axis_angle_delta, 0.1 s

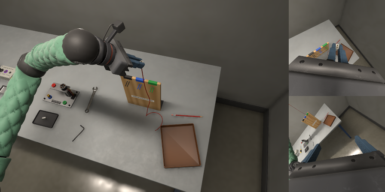R 747 -86 438, 17 78 -60, 80 -46 -37, 110. L 619 726 532, 58 41 -71, 58 -82 0, 9. Camera 745 319 1038, -15 49 -86, 98 17 -7

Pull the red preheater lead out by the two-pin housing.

right position: 0.0 0.0 0.0; rotation: 0.82 -0.57 0.01 0.1
left position: 0.0 0.0 2.8; rotation: 0.04 -0.06 -1.00 6.0; gripper: 0.0
